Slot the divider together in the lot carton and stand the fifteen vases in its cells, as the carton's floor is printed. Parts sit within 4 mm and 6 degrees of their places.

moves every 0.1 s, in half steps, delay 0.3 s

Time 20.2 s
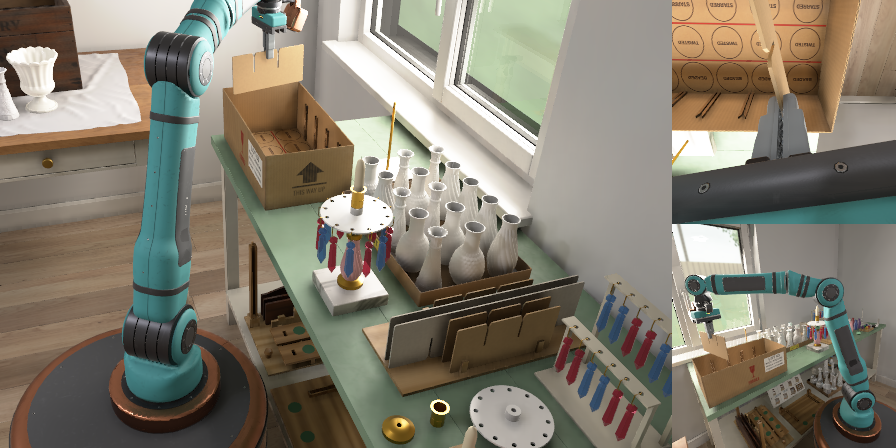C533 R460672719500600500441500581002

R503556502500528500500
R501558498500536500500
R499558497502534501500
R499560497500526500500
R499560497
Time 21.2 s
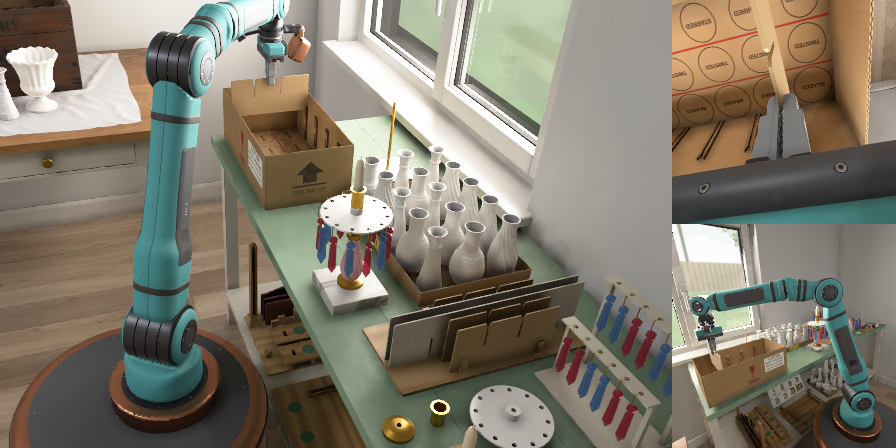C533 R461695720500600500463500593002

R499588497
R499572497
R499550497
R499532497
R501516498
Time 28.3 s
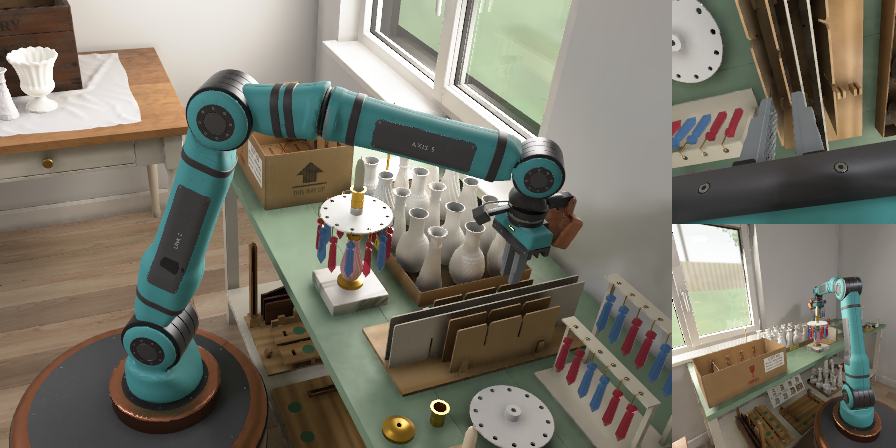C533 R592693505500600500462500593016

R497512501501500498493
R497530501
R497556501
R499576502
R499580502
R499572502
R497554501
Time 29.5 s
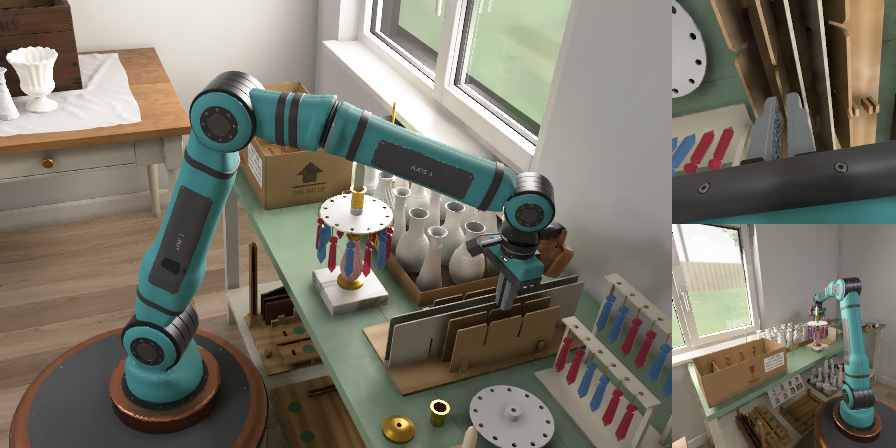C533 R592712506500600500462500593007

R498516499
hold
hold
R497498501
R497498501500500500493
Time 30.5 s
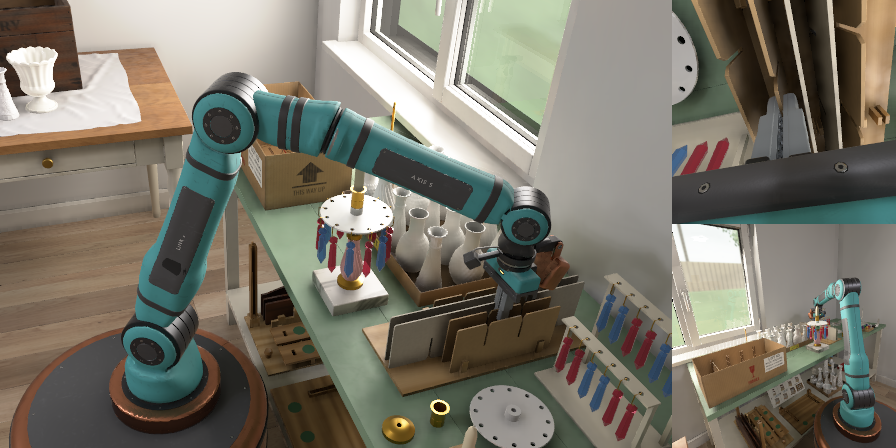C533 R592718506500600500462500593002

R497480501
R497460501
R497430501
R496406498
R496378498
R496352500500496500500
R491338511500480500500
R480338528500458500500
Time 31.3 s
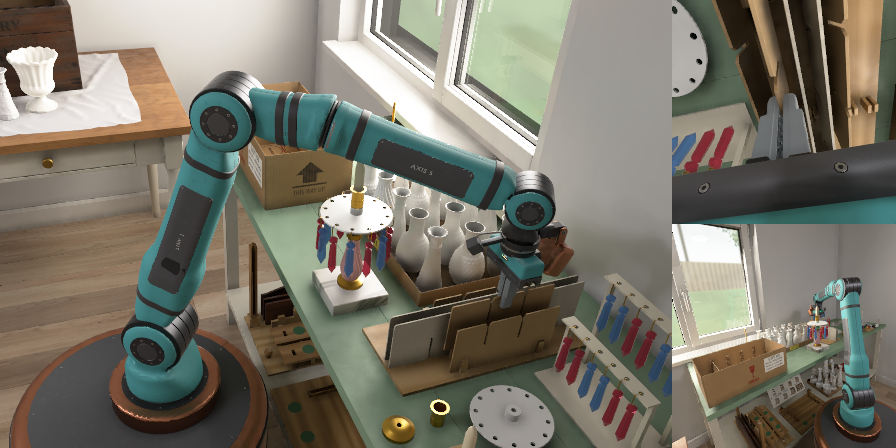C533 R592705505500600500462500593002

R458362562500434500500
R438394596500420500500
R420432624500412500500
R410460638500408500500
R405482646500408500500
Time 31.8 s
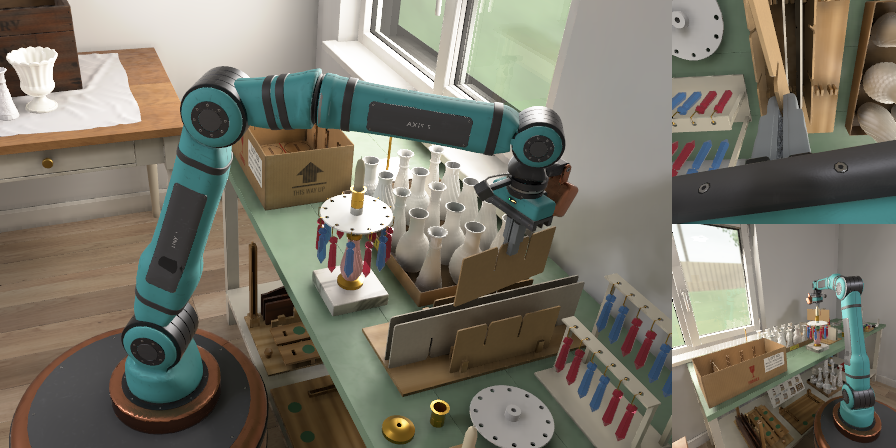C533 R588677513500600500437500578002

R404492648500408500500
R403498648501408502500
R404498648503406501500
R404500647502406501500
R404498649502406500500
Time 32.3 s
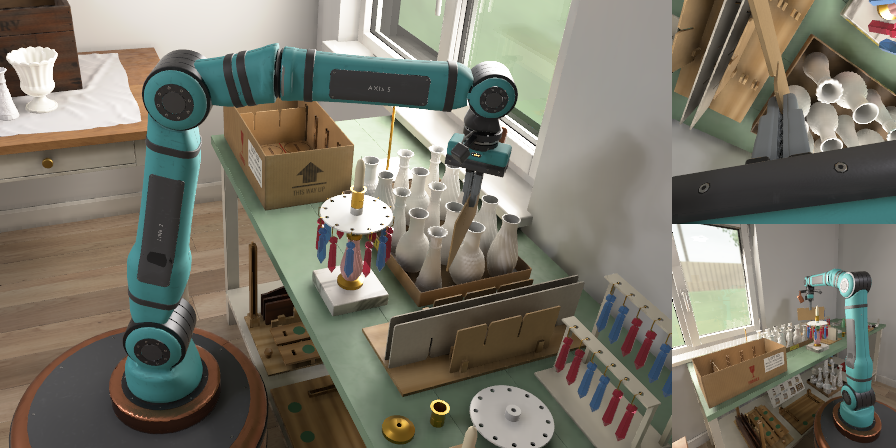C533 R570672541501600499404501527002

R404500649502408500500
R402500650502408500500
R403498649502408500500
R404498650502406501500
R404498650502406501500
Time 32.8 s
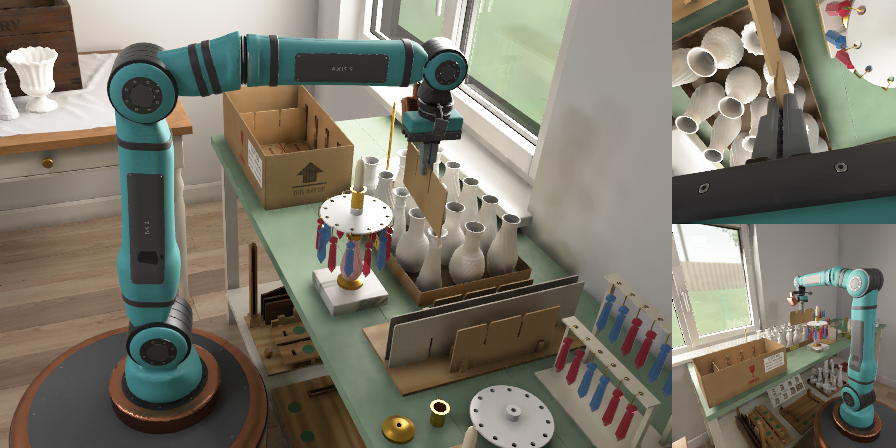C533 R552672569501600500407500464002

R403500650502406501500
R404500651500406500500
R405500649500408500500
R405500648501408502500
R404498649501408502500
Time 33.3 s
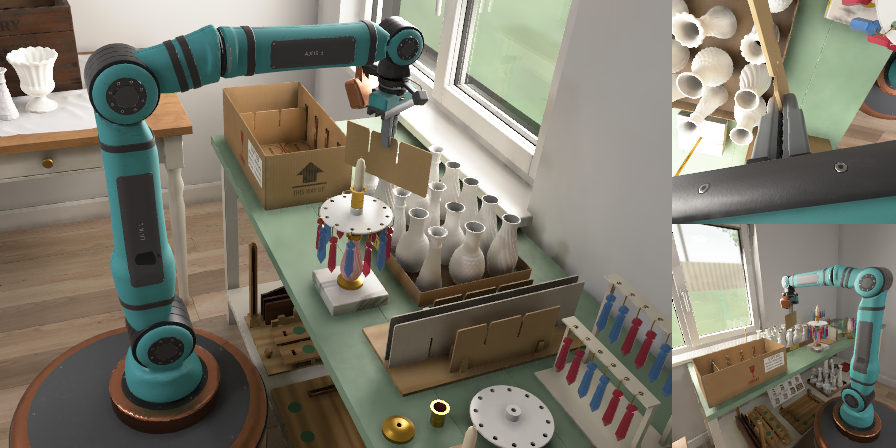C533 R534672598501600500446500416002

R404498649503416501500
R405498649502430502500
R404500649502454502500
R404500650
R404500650502490500500
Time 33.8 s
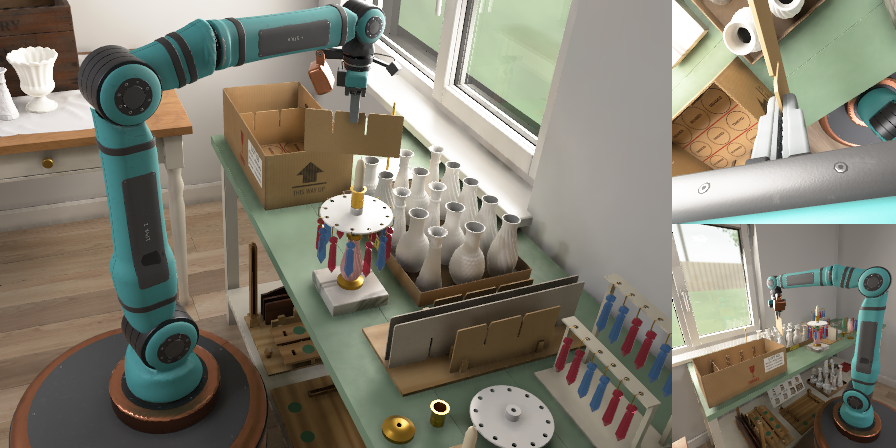C533 R515672627501600500502500400002

R403500649
R404500649
R405500648
R405500648
R405500648
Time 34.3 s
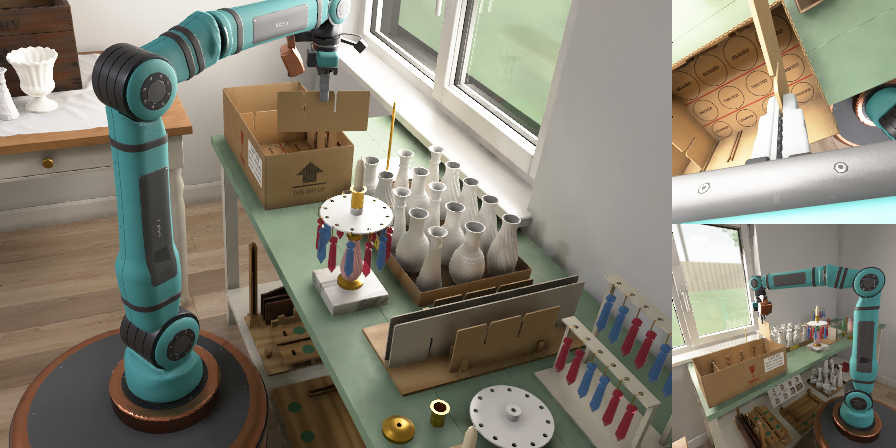C533 R497672656501600500514500401002

R407500647
R410500641
R420506626
R433514606
R454522572
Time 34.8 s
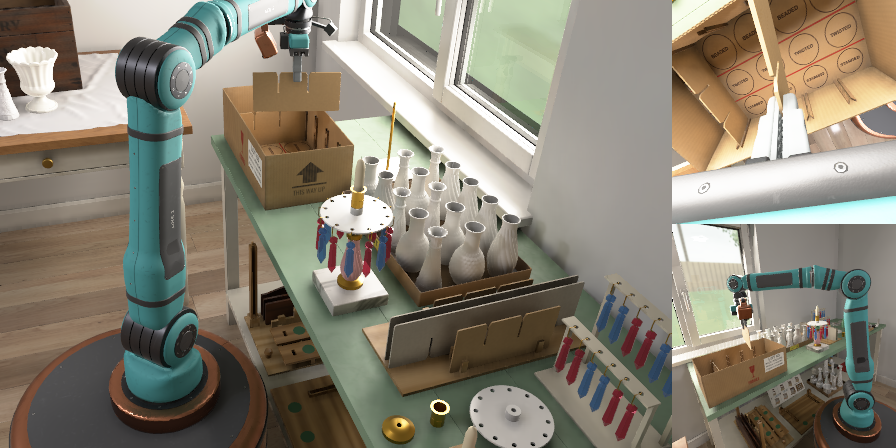C533 R479672685501600500514500401002

R472526543
R487520518
hold
hold
hold
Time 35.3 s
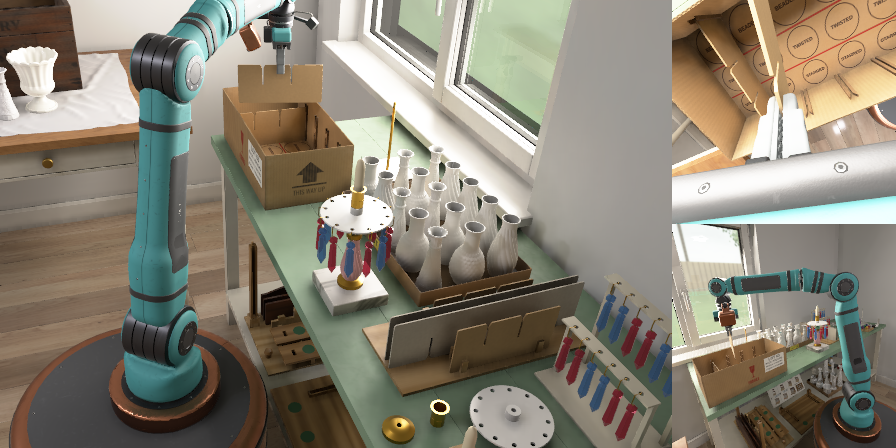C533 R470676700500600500513500401002

hold
hold
hold
R501498496
R501498494
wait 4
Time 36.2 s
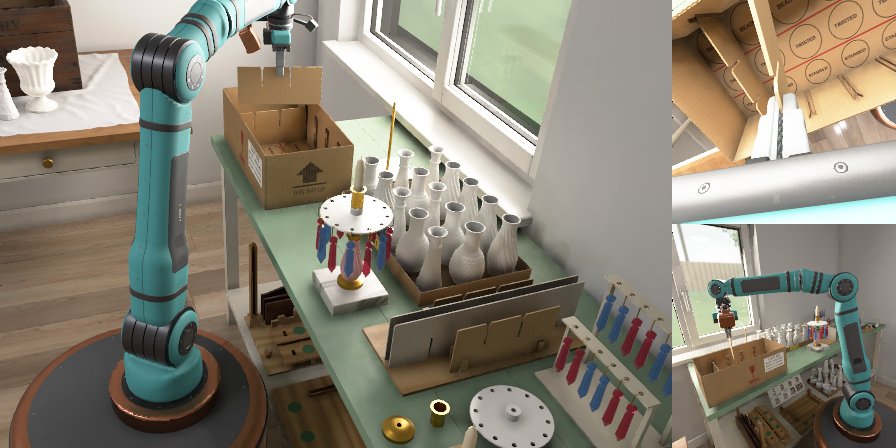C533 R470677700500600501513500401002

R498512498500494500500
R498528498500486502500
R498544498498474502500
R498552498498464502500
R498556498500464500500
R499560496500472500500
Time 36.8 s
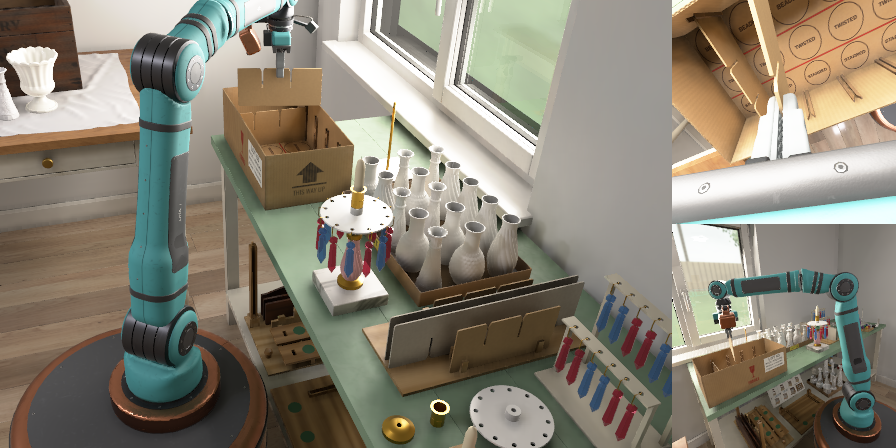C533 R470679700500600500517500402002

R499560496
R499562497500492500500
R499574497
R499586497
R499598497
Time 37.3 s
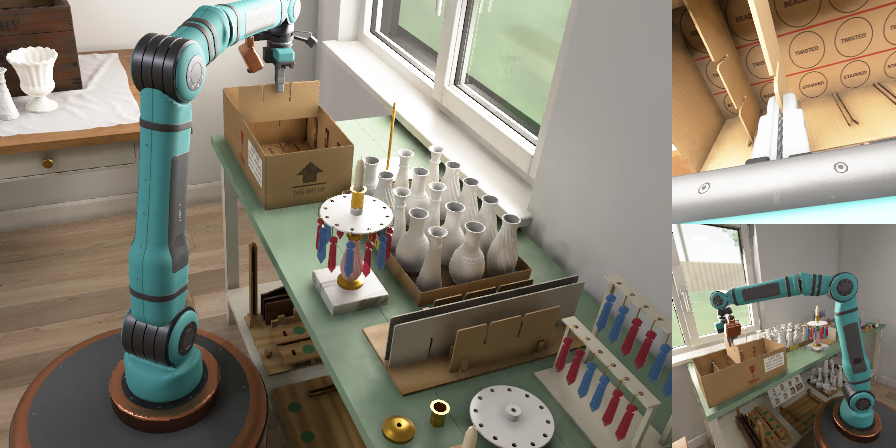C533 R470691700500600500536500407002

R501600498
R501590498
R499572497
R499552497
R499534497
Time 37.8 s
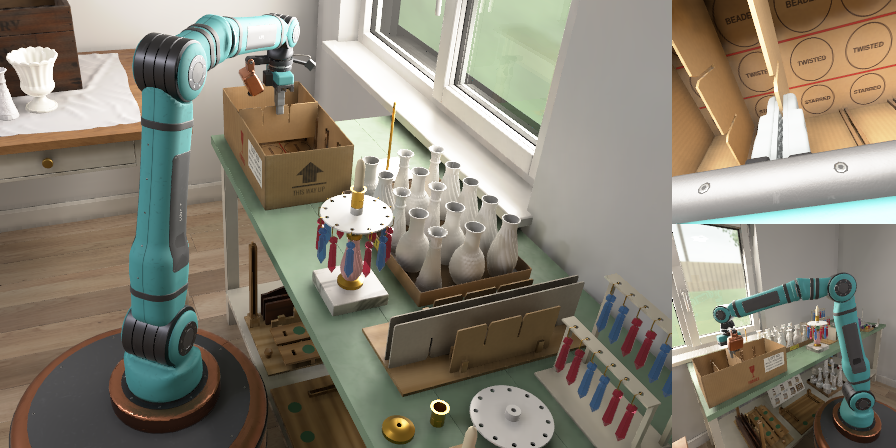C533 R470709700500600499537500407002

hold
hold
hold
hold
R499498497500498500514
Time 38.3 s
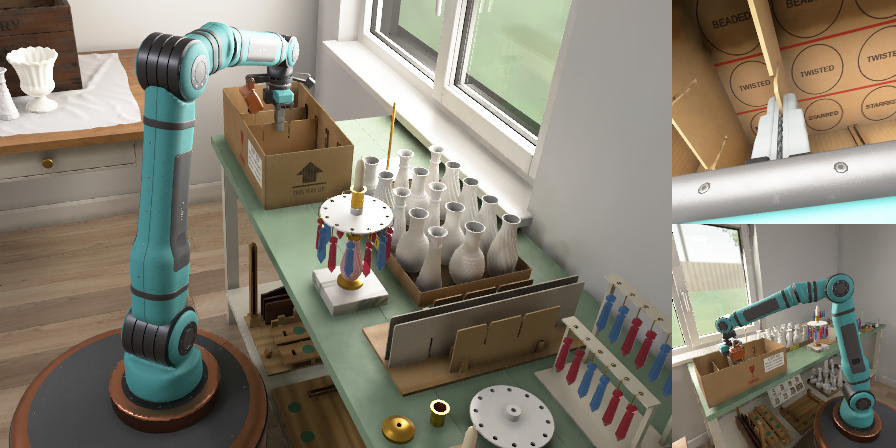C533 R470719700500600500537500407002

hold
hold
hold
R501494498
R501478498
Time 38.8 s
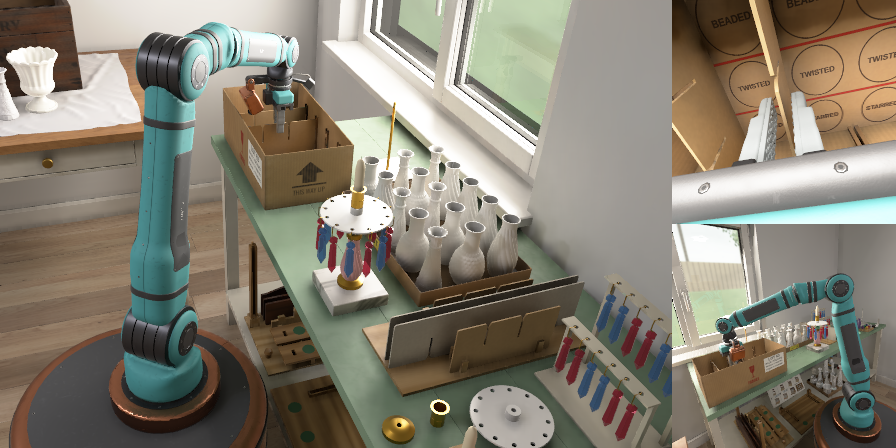C533 R469719700500600499537500407016

R501456498500502500500
R500418494501510498500
R505386487503520499500
R525374458503538499500
R546380425500554500500
R569410391500564500500
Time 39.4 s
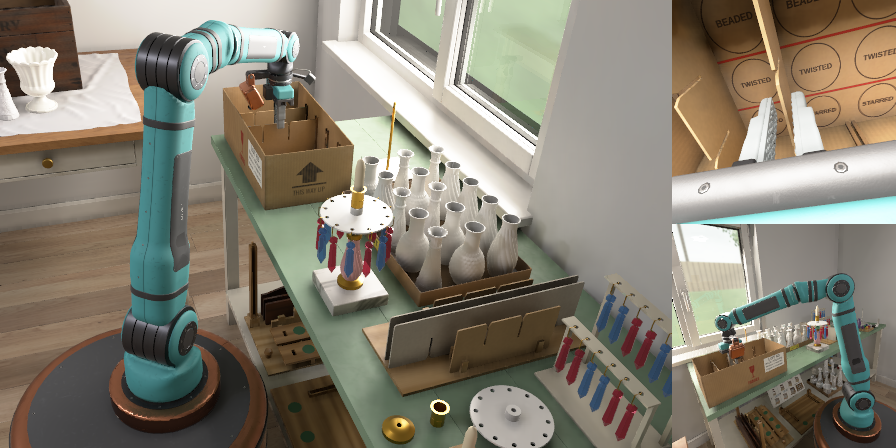C533 R470712700500600499535500406016

R582440369500570500500
R591466356500570500500
R593482351500570500500
R594492350500570500500
R595496349500570498500
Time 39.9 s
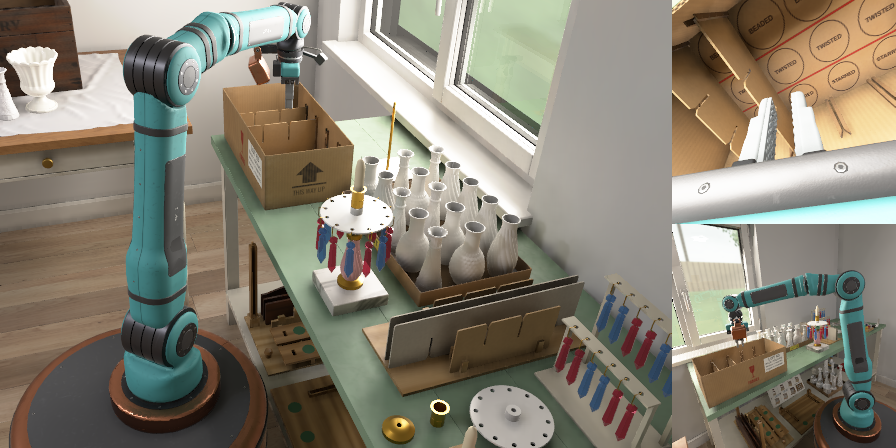C533 R481693683500600500498500400016

R595498349498572499500
R596498348497572499500
R595500348497572499500
R595498348499570498500
R594500349499570498500
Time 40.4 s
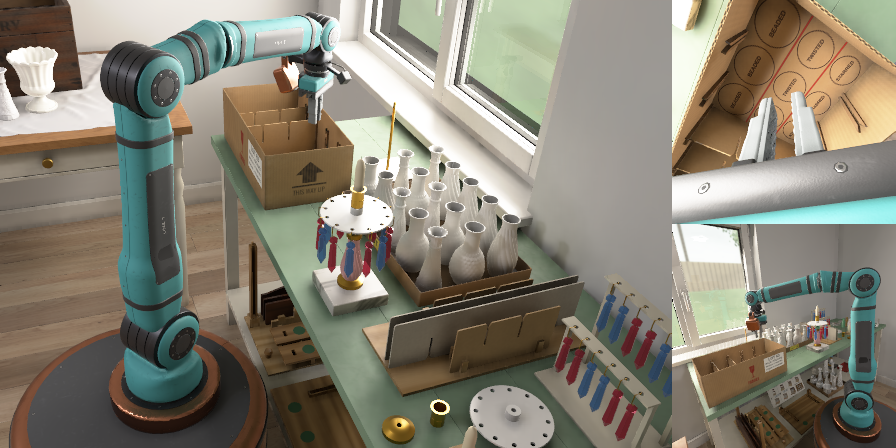C533 R499691654500600501452500412016

R596498350499570499500
R596500349499572499500
R596500350498572499500
R595500349498572499500
R596498348498570499500
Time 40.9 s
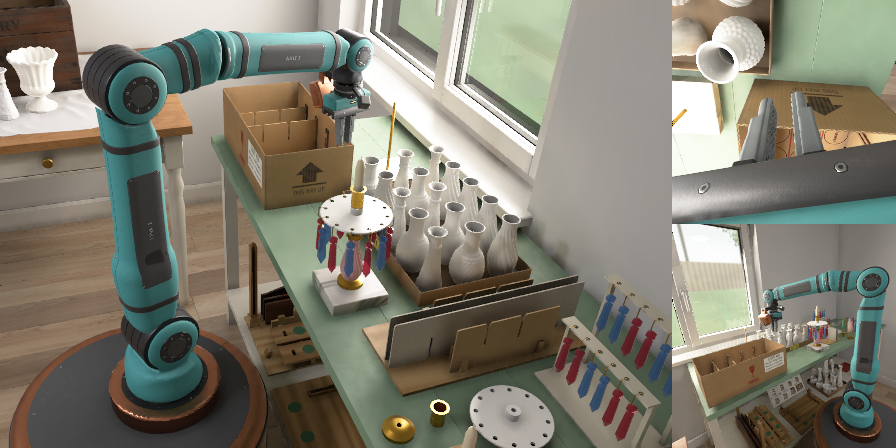C533 R518691625500600501417500444016

R596498350498570499500
R598500349499570498500
R598500349498572498500
R597500349498572498500
R596498350498572498500
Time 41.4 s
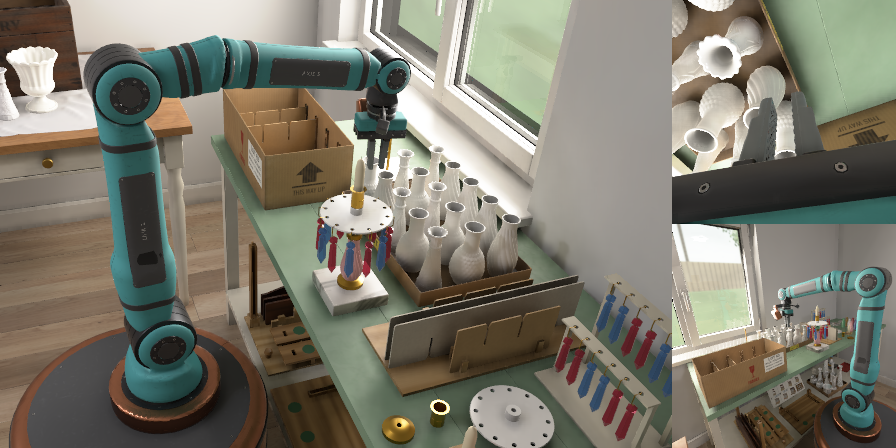C533 R537691596499600501401499490016

R596500349498570500500
R597500349498570500500
R596500350497570499500
R596500350497570499500
R596500351497570499500
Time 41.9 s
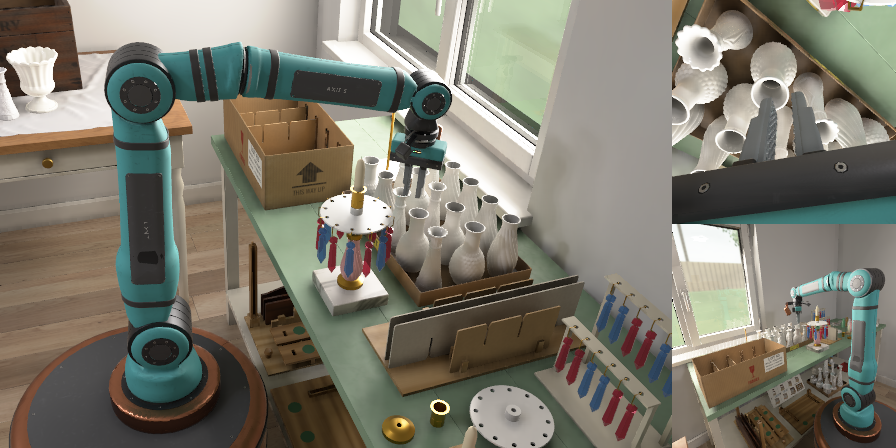C533 R556691567500600501407499537016

R596498352499570498500
R593500357499568498500
R582500372499560499500
R569502392498550499500
R549506420498538499500
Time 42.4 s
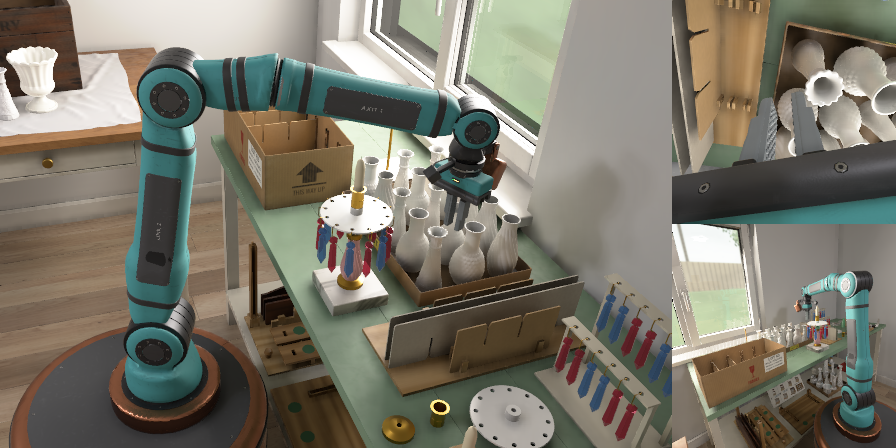C533 R574691538500600501435499576016

R533508445498526499500
R518506469
R508502486498506499500
hold
hold
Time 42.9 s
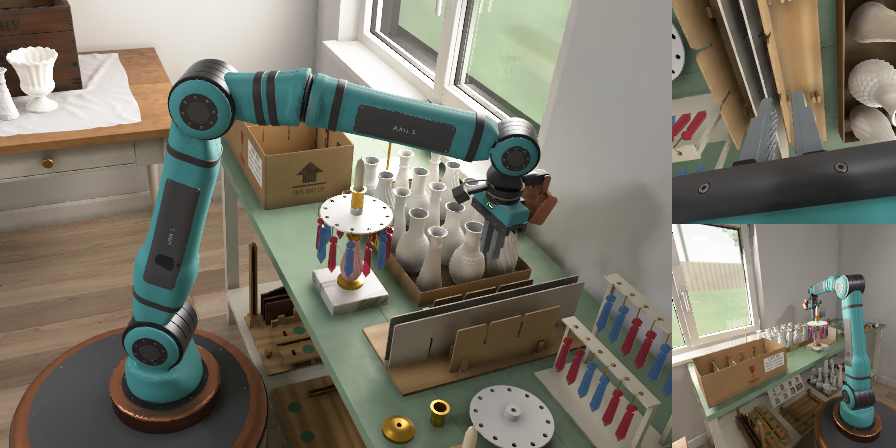C533 R586693520500600501461499592016

hold
hold
hold
R497498503
R496498505
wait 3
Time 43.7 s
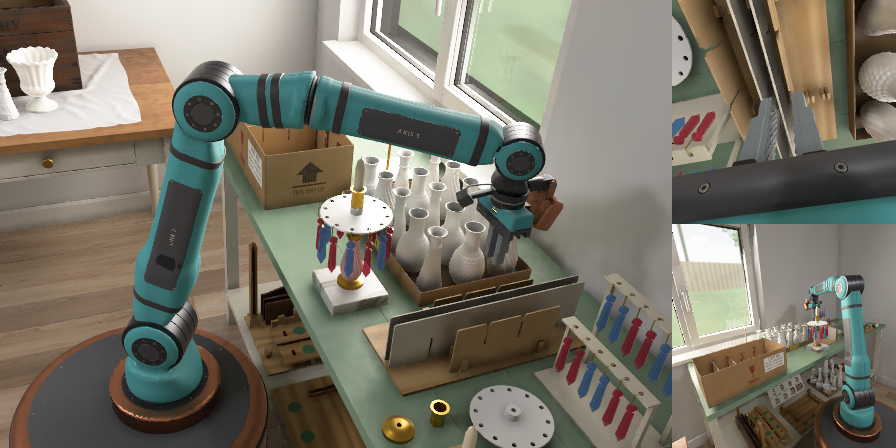C533 R587693519500600500462500592016

hold
R497512501500502500493
R496530500
R496556500
R496576500
R495578502
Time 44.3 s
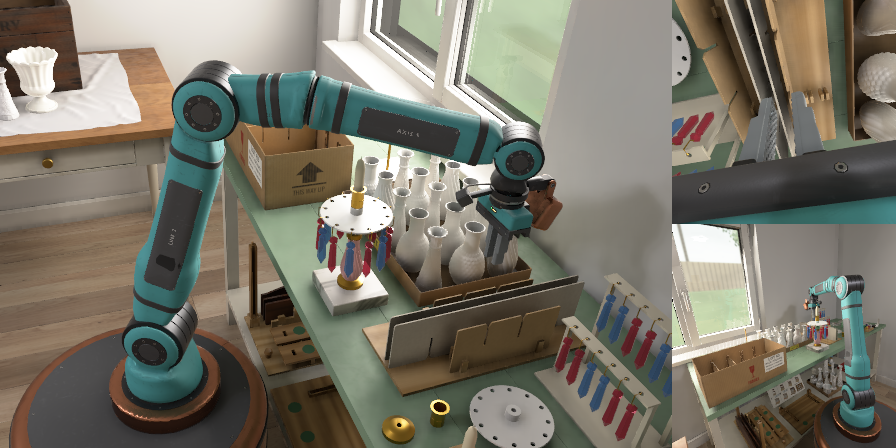C533 R587694519500600500462500593007

R497572503
R497556501
R497544501
R497536501
R497530501
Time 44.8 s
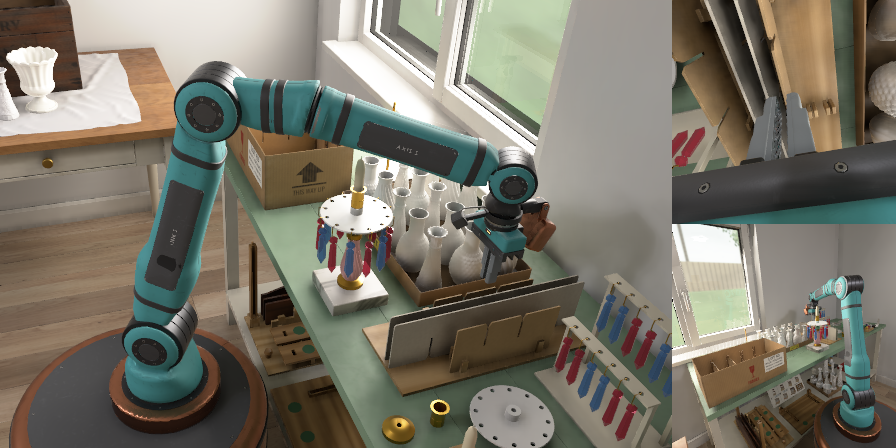C533 R586708520500600500463500593007

R497526501
R498524499
hold
R498508499
hold
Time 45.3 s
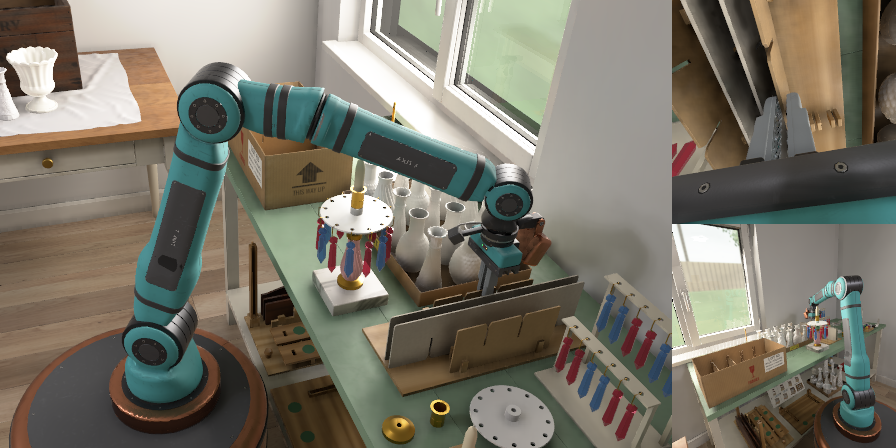C533 R586715520500600500463500593007

R497498501
hold
R497496501500500500493
hold
hold
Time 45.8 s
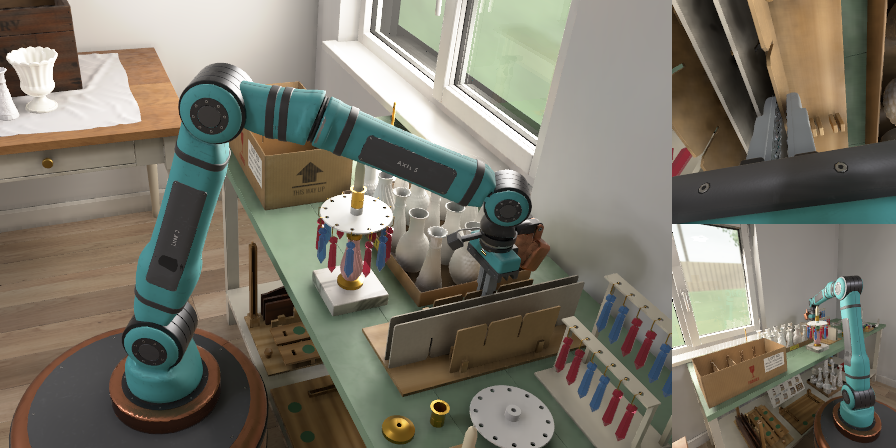C533 R587717520500600500463500593007

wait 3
R497480501
R497458501
R497430501
R497404501
R497376501
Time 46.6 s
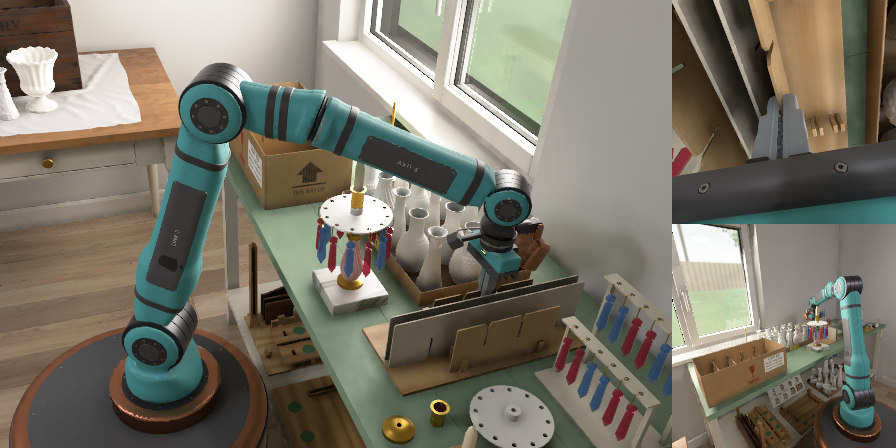C533 R587716520500600500463500593002

R497350501
R496336509500498500500
R497334523
R496362548500496500500
R497394570500496500500
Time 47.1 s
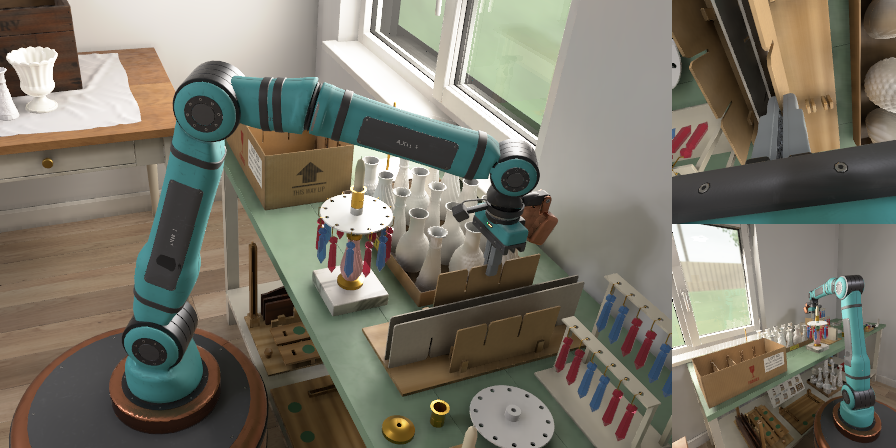C533 R587695520500600500463500593002

R497436575
R497464568500496500500
R495484552
R496492544
R493496560500498500500
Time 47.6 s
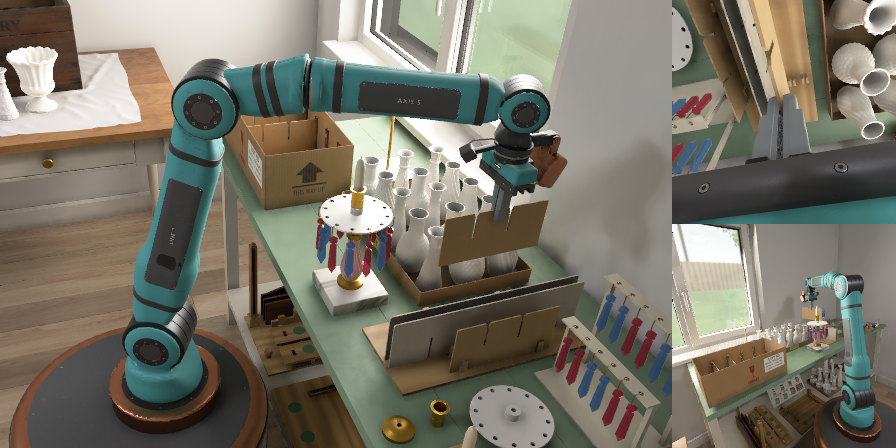C533 R587673530500600500461500592002

R488498587
R479498622500496500500
R465498647500494500500
R452496660
R440498664502494501500
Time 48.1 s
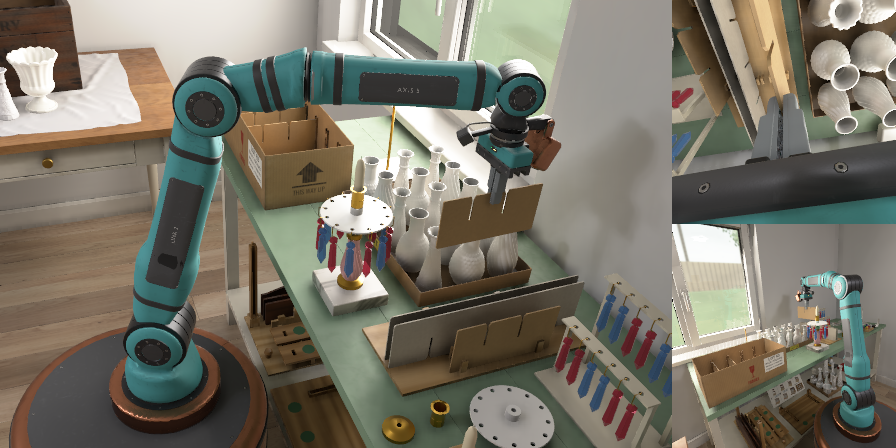C533 R586672542500600500459500591002

R428498661
R419496659503494499500
R409498654
R403496651501494498500
R394498646500494500500
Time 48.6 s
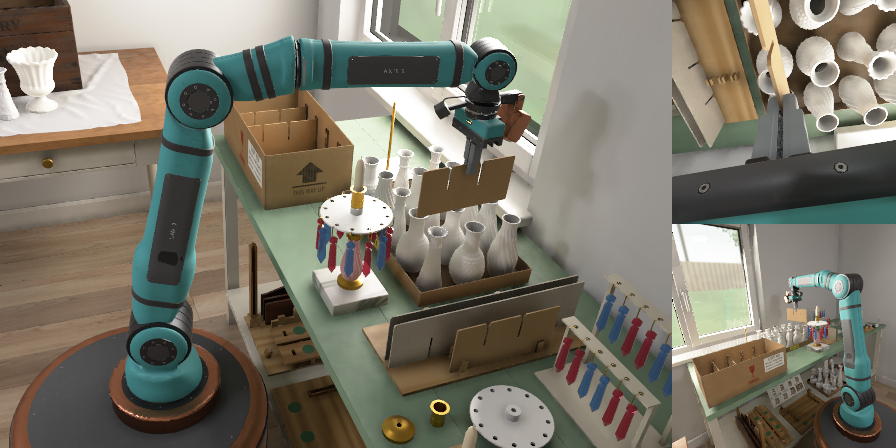C533 R576672573500600500456500590002

R391498642502494501500
R384498638502494501500
R381498633502494501500
R376498631502494501500
R374498627502494501500
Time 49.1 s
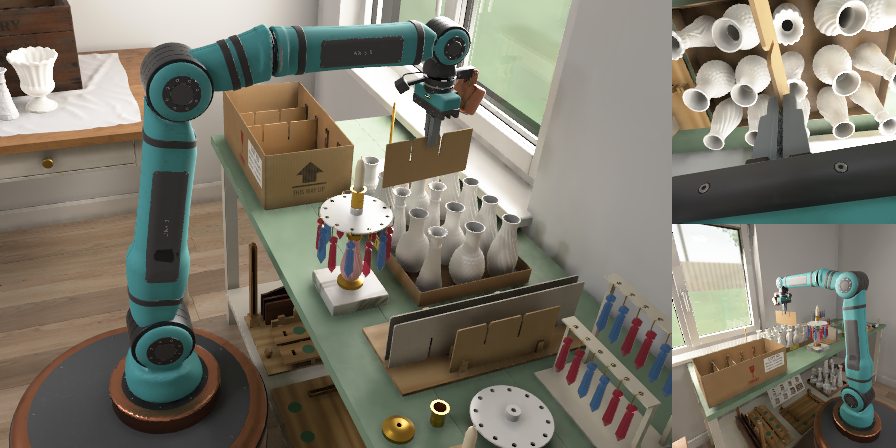C533 R557672602500600499452501588002

R373498626502494501500
R371496622
R370498621502494501500
R369498620
R368498621502494501500
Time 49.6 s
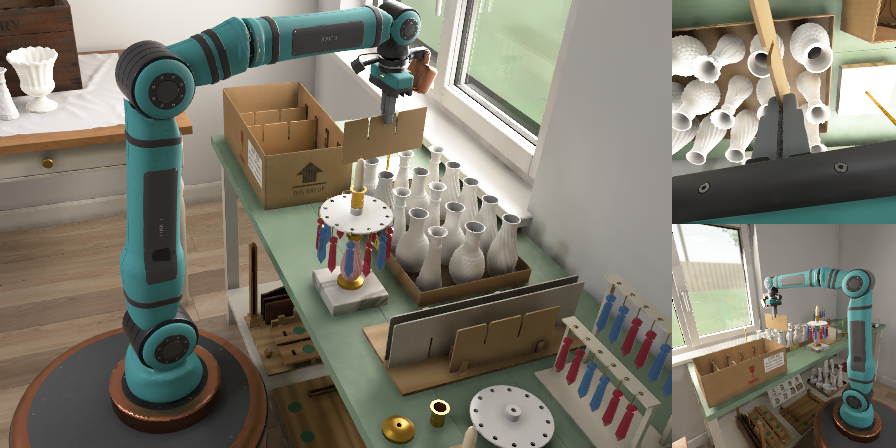C533 R534672627501600500449501586002

R367498620502494501500
R368498620502494501500
R368498620502494501500
R372498619
R376500614502494501500
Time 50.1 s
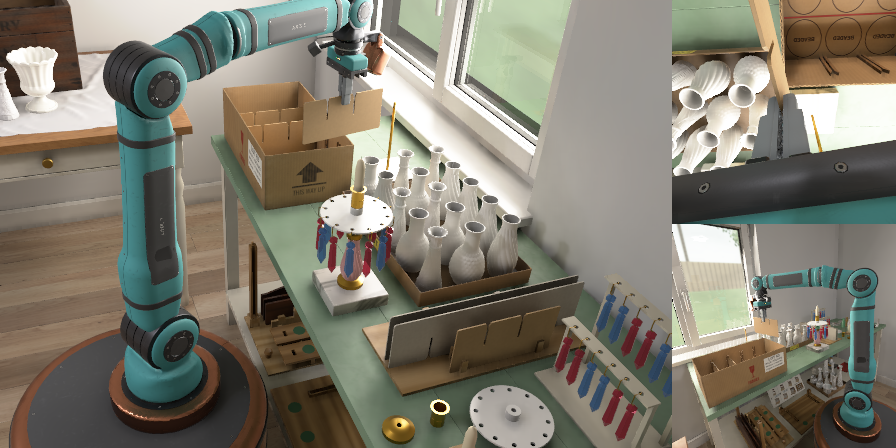C533 R508672651501600500445501584002

R388504601
R406512584501496503500
R434520559
R461524534
R482520514502498501500
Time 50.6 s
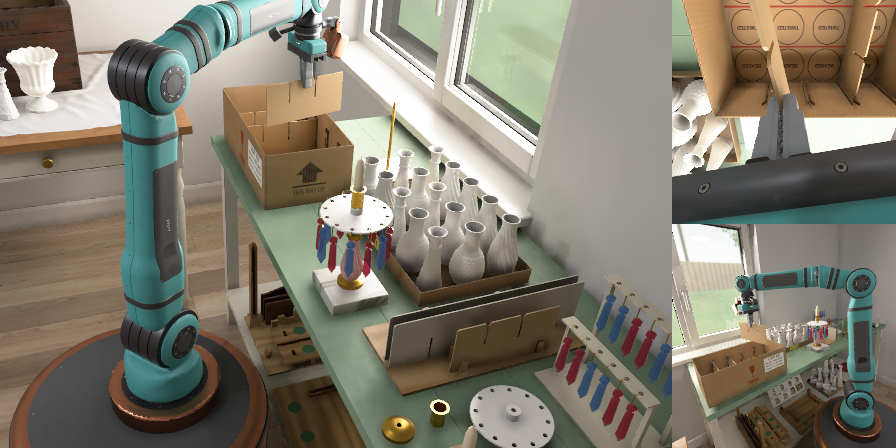C533 R484672674501600500442501582002

R492510504
hold
hold
R500498497
hold
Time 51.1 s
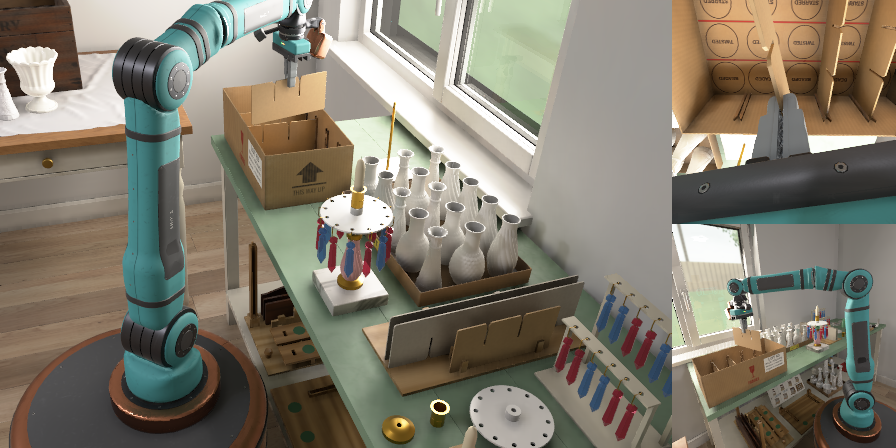C533 R478676680500600500441500581002

hold
hold
R502498494
hold
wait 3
R499512494500506500500
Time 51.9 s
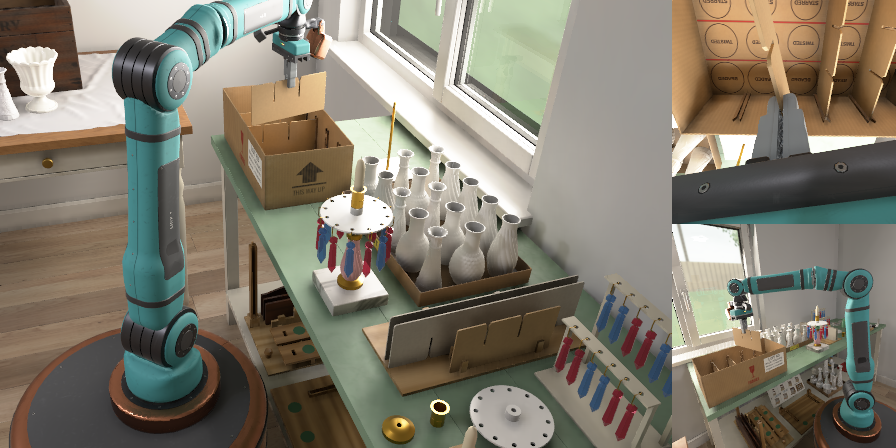C533 R478676680500600500441500581002

R501528496500514500500
R501544496500528500500
R499554497500536500500
R499558497501536498500
R499560497501528498500
R499560497501518498500
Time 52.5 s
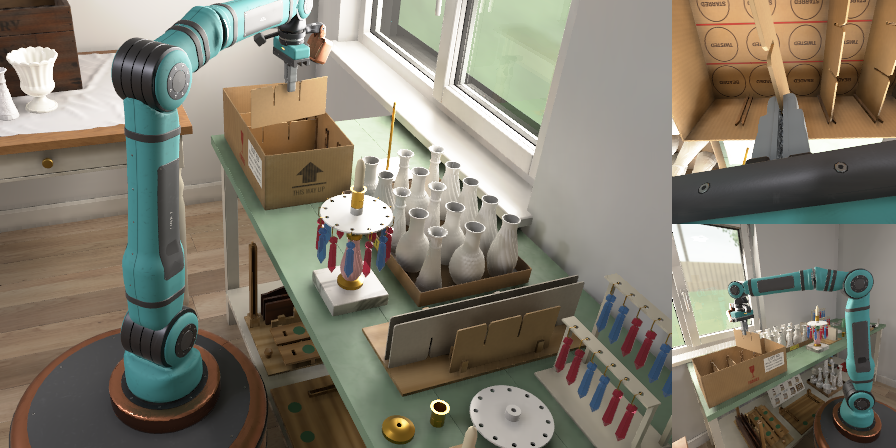C533 R478681679500600500449500586002

R499562497
R499574497500504500500
R500586496
R499598497
R499600497
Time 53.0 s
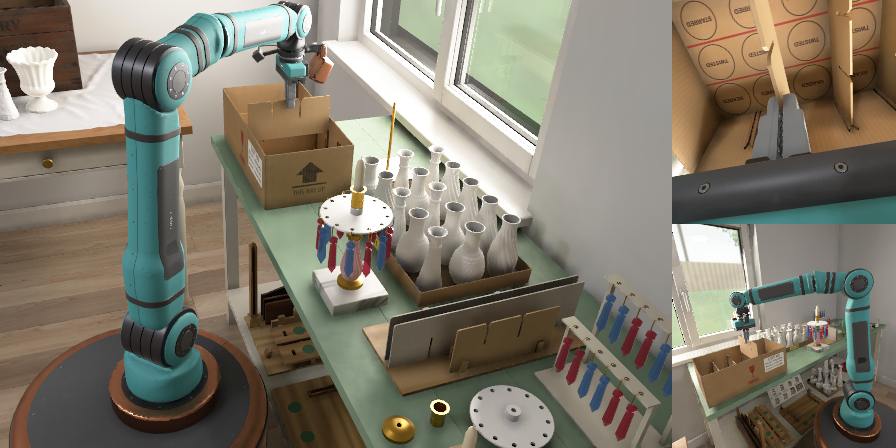C533 R478694679500600500463500593002

R499590497
R499574497
R500552496
R501532498
R501518498
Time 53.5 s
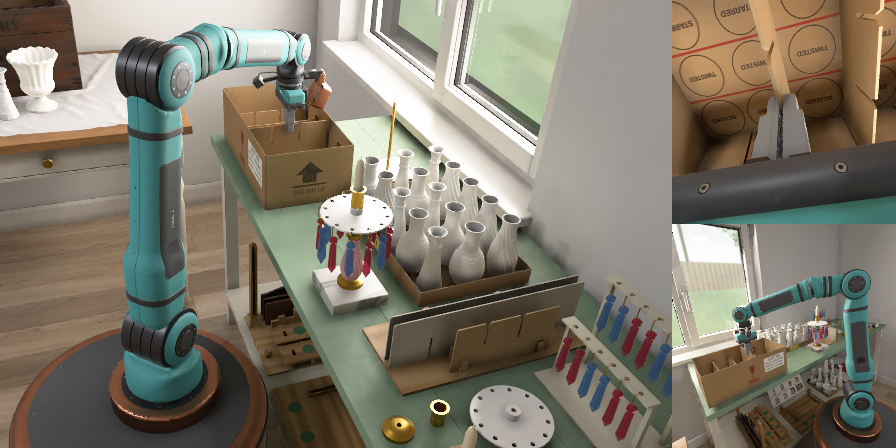C533 R478712679500600500463500593002

R501506498
hold
hold
R499500497500500500514
hold
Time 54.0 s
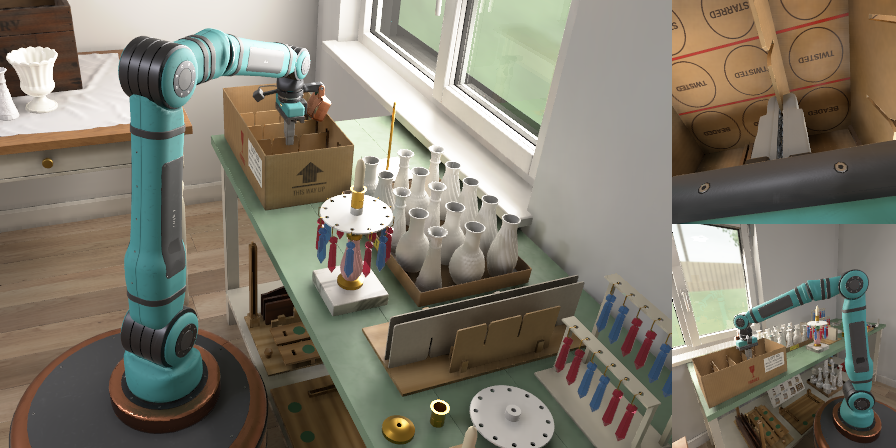C533 R478718679500600500463500593002

R499498497
hold
R499486497
R499470497
R501438496
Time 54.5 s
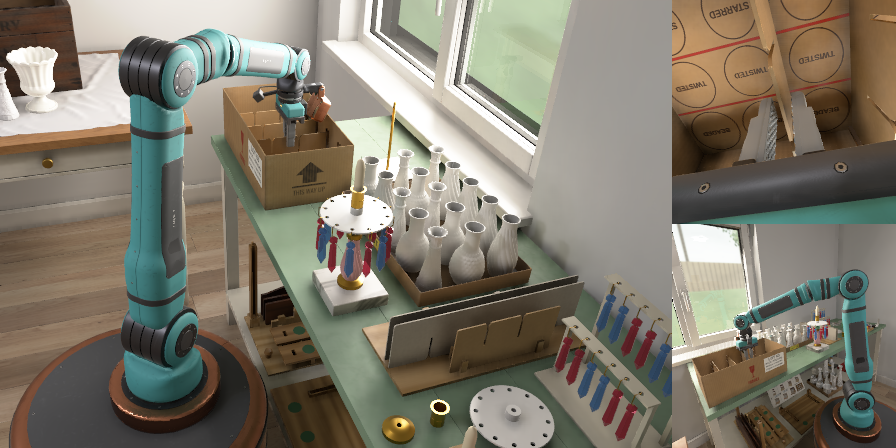C533 R478719679500600500463500593016

R503400493
R517378474
R539374445
R564396409
R585426383
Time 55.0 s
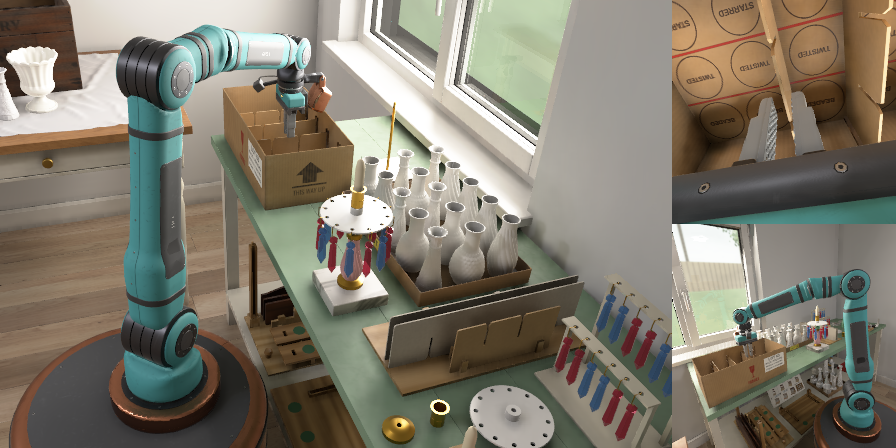C533 R479706679500600500463500593016

R596454366
R601476360
R603490356
R603496354
R603500354
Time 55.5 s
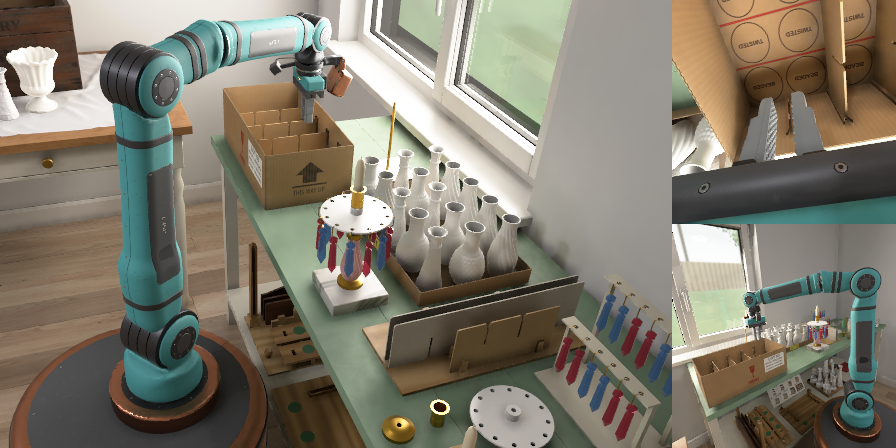C533 R494692658500600501463499593016

R603500354
R602500353
R602500353
R600500351
R600500351
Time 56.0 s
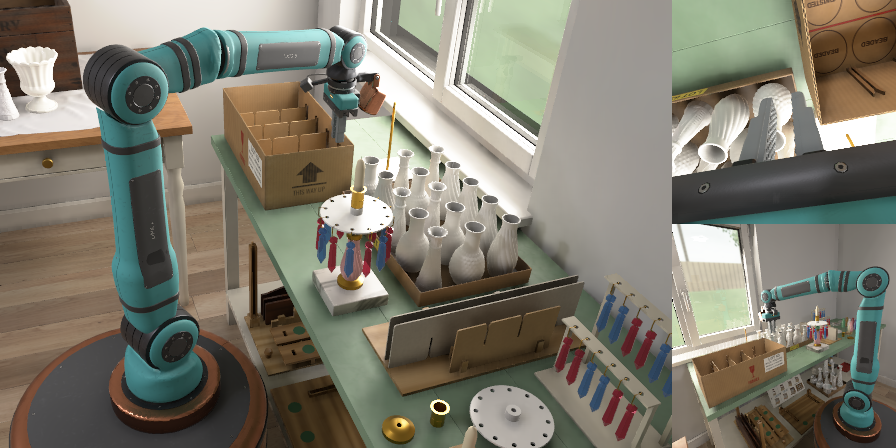C533 R515691630500600501463499593016

R599500350
R598500350
R597500349
R595500348
R595500348
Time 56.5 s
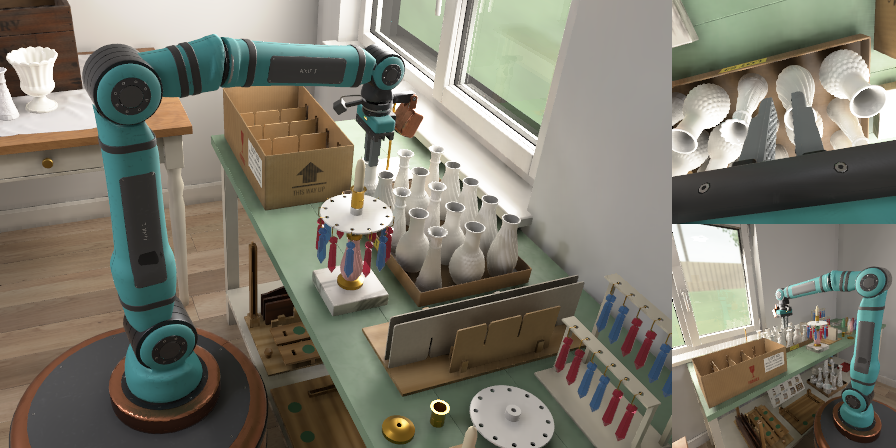C533 R534691601500600501463499593016

R593498348
R593500348
R591500347
R592500345
R590500344
